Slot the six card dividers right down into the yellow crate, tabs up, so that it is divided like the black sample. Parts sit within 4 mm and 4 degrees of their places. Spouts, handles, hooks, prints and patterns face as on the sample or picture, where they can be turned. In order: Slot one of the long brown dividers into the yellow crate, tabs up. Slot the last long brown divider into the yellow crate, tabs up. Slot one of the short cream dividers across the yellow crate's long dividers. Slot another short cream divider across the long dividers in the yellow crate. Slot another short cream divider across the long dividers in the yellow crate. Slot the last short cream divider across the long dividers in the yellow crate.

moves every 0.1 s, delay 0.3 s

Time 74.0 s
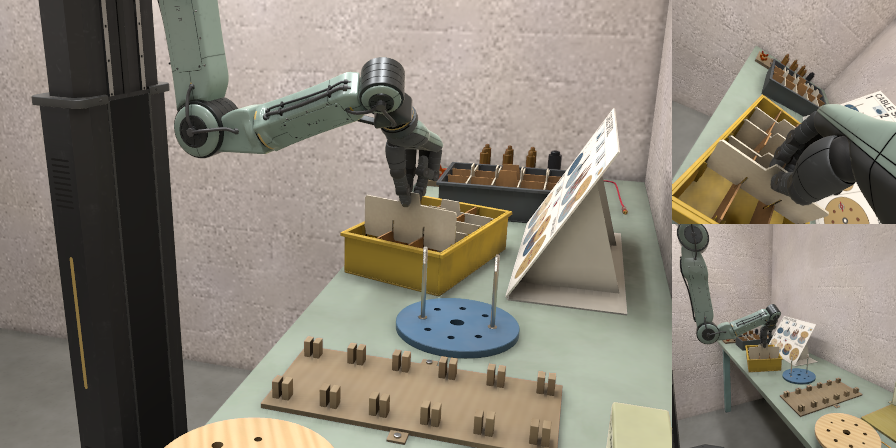C519 R534596584503600507555492583000t520548649i531566650m509566650r487551567e443565583

R500531500
R500527500
R500519500
R500510500
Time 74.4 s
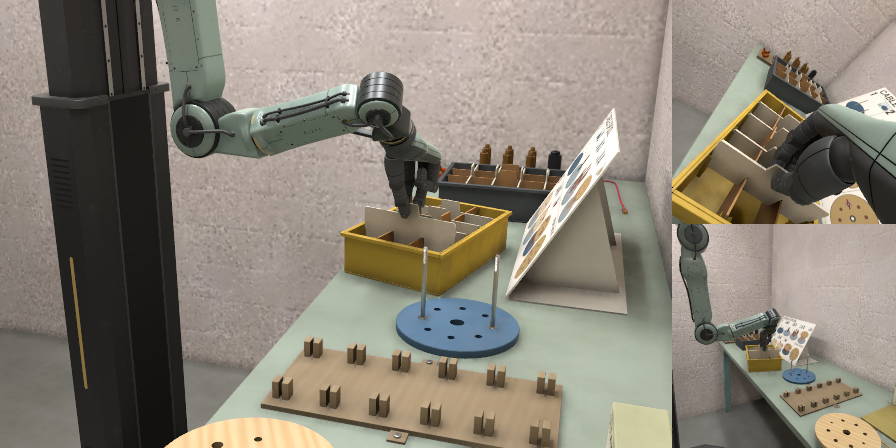C519 R534603584504600507555492583000t520548649i531566650m509566649r487551567e442565584

hold
hold
Rt502516494i498491496m499492496r500500502
R500503500t504529487i496485493m498486493
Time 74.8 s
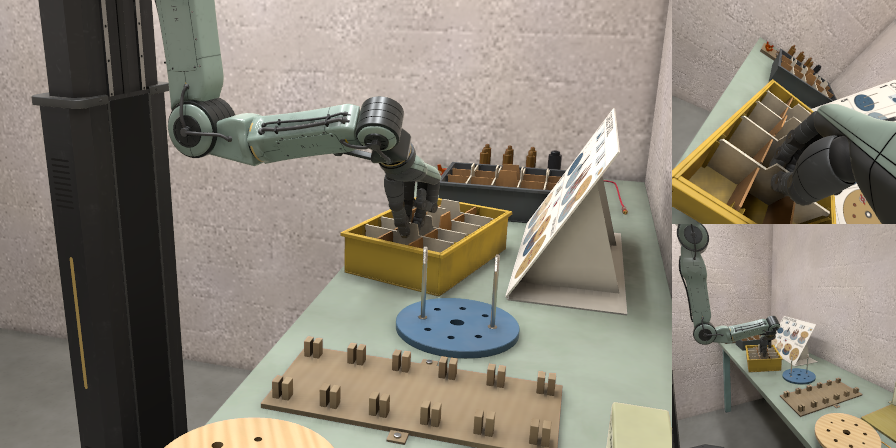C519 R534611584504600507555491583000t520548648i531566650m509566649r487551567e440565585

R500507500t505537481i495481491m498482490r500500501
R500509500
R500509500r500501499
hold
Rr500501499
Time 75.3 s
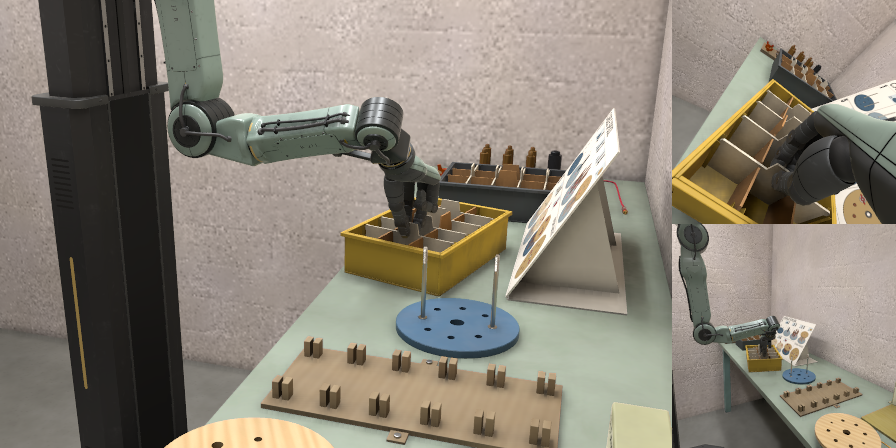C519 R534612584505600507555491583000t519550648i529565649m507565649r487551569e440565585

hold
Rt505528488i500485494m503485493
R501506499t502510497i500495498m501495498
R501503499t500499500i499500500m499500500
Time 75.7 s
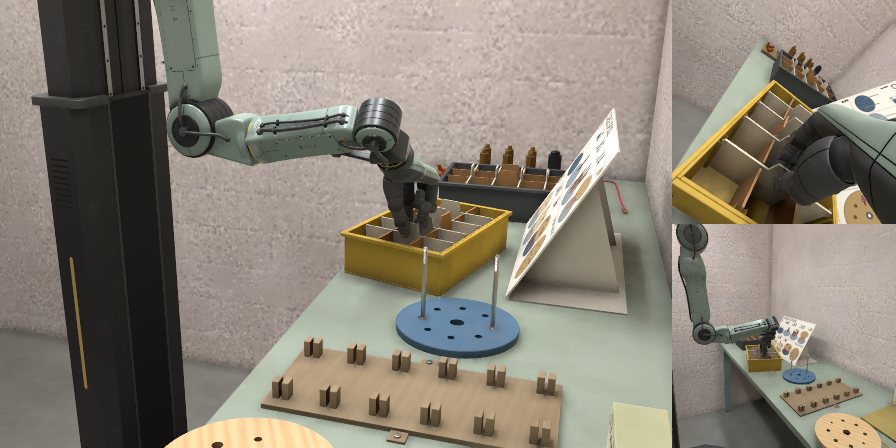C519 R533612584505600508554491584000t518550647i527565649m504565649r486552568e440565585

R501501500i498501500m498500500
R501498500i499501500m499500500
R501489499t500500499m499501500
R500478499
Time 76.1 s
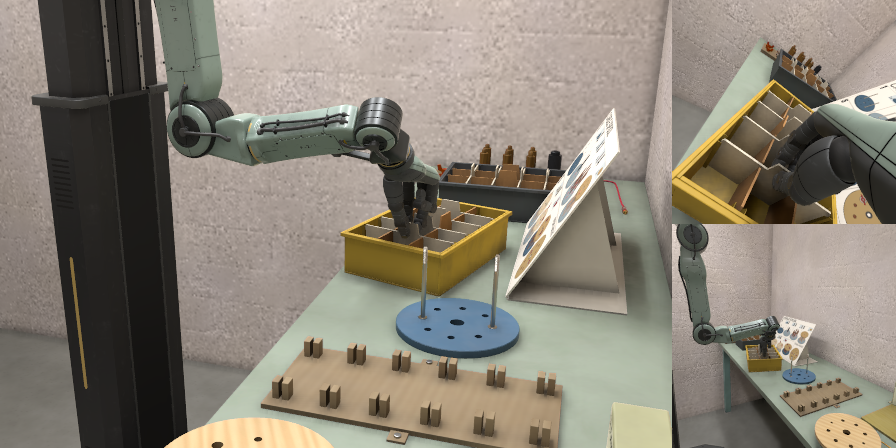C519 R533612584505600507554491583000t518549648i528566649m504566649r486552568e440565585

R497464500t500496500i500505500m499504499r500499501
R493455501t500489500i501509500m501510499r500498505
R485456501500500500500t501486501i502512500m502513500r500499506
R477465501t501486501i503513500m504513501r500499506
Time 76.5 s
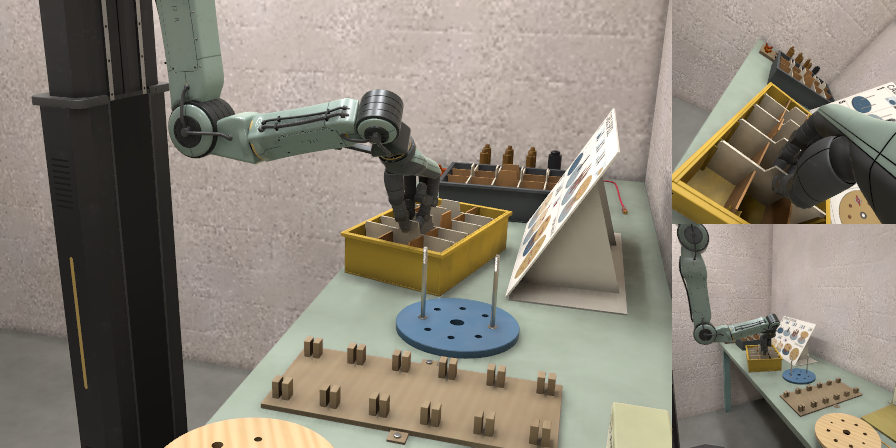C519 R534607583504600507555492583002t518547648i527568650m503568650r486552568e441565585

R474479501t501488501i502512500m503512501r500499506
R477491501t501489500i501512500m503512500r500498505
R486498501t500492500i501507500m502507500r500499504
Rt500495500i501503500
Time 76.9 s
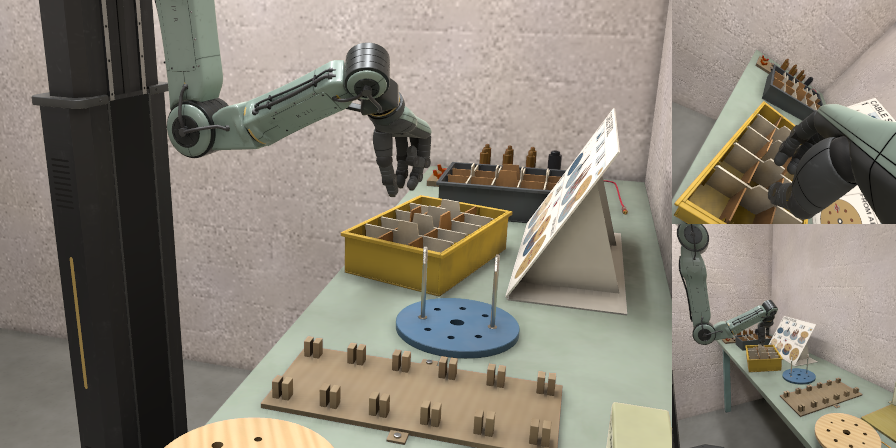C519 R529591584505600507555491583024t519535648i528578649m504579649r487550573e439565585

Rr500500501
R501500500
Rm500499500
hold
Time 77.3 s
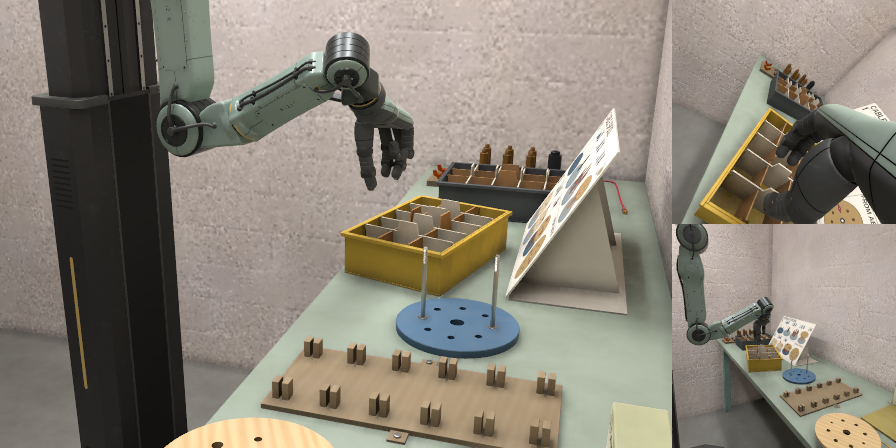C519 R521587584505600507555491583050t519522649i531591650m508591650r487549579e435565587

hold
hold
hold
hold
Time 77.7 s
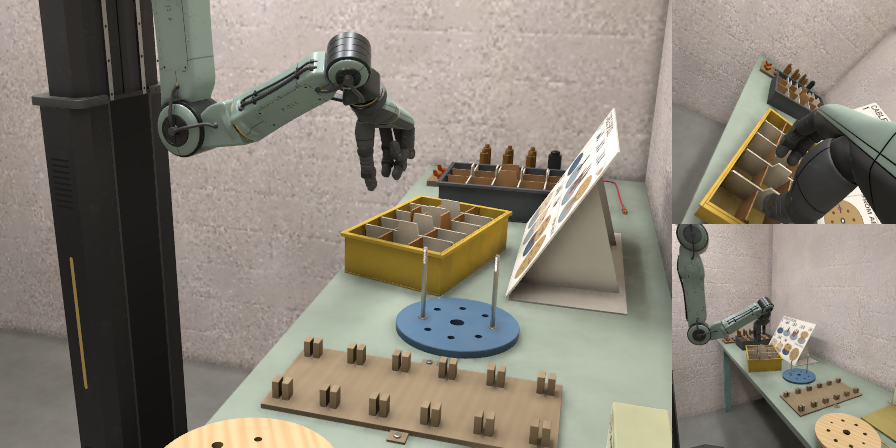C519 R521586584505600507555492583050t519522649i531591650m508591650r487549580e435565587

hold
hold
hold
hold
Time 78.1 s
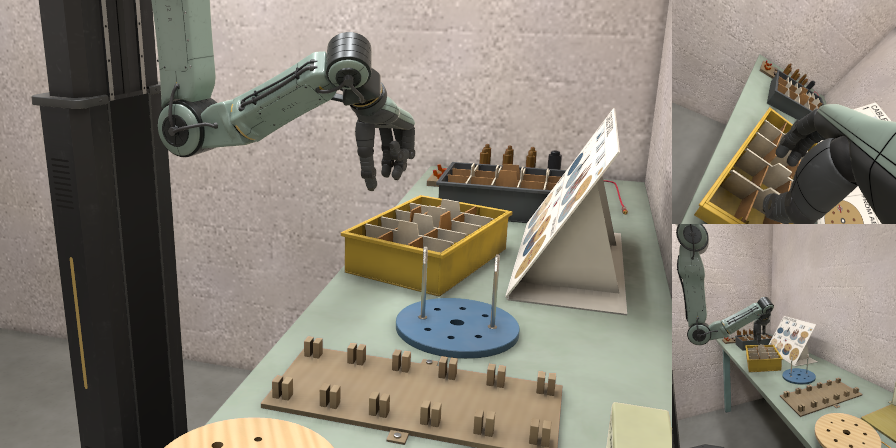C519 R521587584505600507555492583050t519522649i531591650m508590650r487549580e435565587

hold
hold
hold
hold
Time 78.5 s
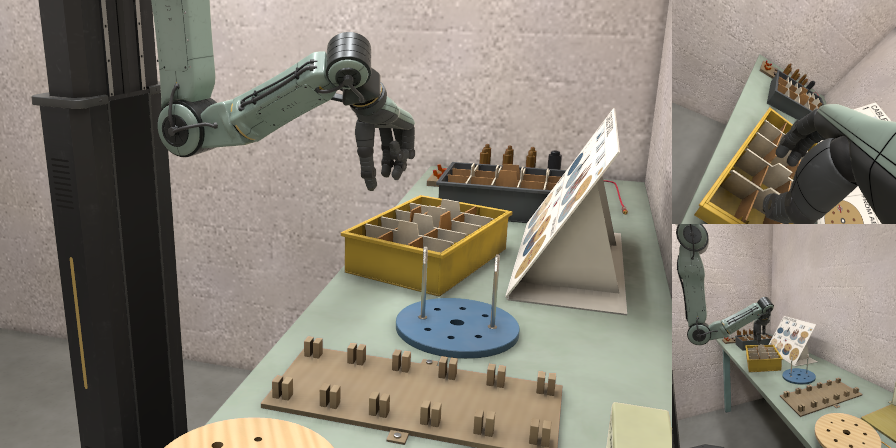C519 R521587584505600507555492583050t519522649i531591650m508590650r487549580e435565587

done
